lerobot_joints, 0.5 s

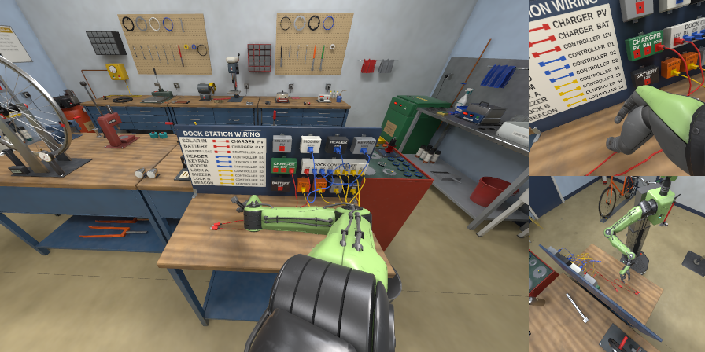R joints -19 62 115 -72 146, 457 -505 142, 72 -6 -69, -8 -100 0, 16, tips 15 25 124, 15 69 125, 6 44 74, -10 40 66. Torso joints 810. Base. Head -60 36. Camera 94 -76 702, 41 -70 -58, -86 -50 0
{"j1.pos": -19.4, "j2.pos": 62.2, "j3.pos": 114.7, "j4.pos": -71.6, "j5.pos": 146.2, "grip.pos": 17, "thumb_x.pos": 14.8, "thumb_y.pos": 24.8, "thumb_z.pos": 124.4, "index_x.pos": 15.2, "index_y.pos": 68.9, "index_z.pos": 125.3, "middle_x.pos": 6.2, "middle_y.pos": 43.8, "middle_z.pos": 74.0, "ring_x.pos": -9.8, "ring_y.pos": 40.0, "ring_z.pos": 66.2, "t1.pos": 810.4, "forward.pos": 0.0, "left.pos": 0.0, "turn_left.pos": 0.0, "pan.pos": -59.8, "tilt.pos": 35.5}

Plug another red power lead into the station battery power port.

{"j1.pos": -19.6, "j2.pos": 62.5, "j3.pos": 115.0, "j4.pos": -71.8, "j5.pos": 146.5, "grip.pos": 17, "thumb_x.pos": 14.4, "thumb_y.pos": 25.0, "thumb_z.pos": 124.4, "index_x.pos": 15.0, "index_y.pos": 68.5, "index_z.pos": 125.2, "middle_x.pos": 6.1, "middle_y.pos": 43.9, "middle_z.pos": 74.2, "ring_x.pos": -9.7, "ring_y.pos": 40.0, "ring_z.pos": 65.6, "t1.pos": 810.4, "forward.pos": -17.8, "left.pos": -0.5, "turn_left.pos": 3.6, "pan.pos": -59.8, "tilt.pos": 35.5}
